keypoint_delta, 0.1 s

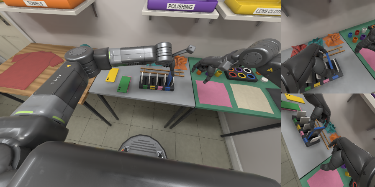R 313 385 354, 0 100 0, -43 0 90, 50, tips 15 2 125, 15 91 126, 7 44 74, -10 41 66, -21 39 60. L 188 404 418, 40 92 -4, -12 0 -99, 43, tips 15 -8 124, 14 -87 125, 6 -45 62, -10 -43 56, -22 -42 51. Base. Head 8 54. Camera 555, -1 85 53, 100 1 0

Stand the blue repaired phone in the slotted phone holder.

R500500500502500496498500504t500500500i500500500m500500500r500500500l500500500 L500502500502500515499500484t501472496i503528496m500500500r500500500l500500500 B500500500 E500500
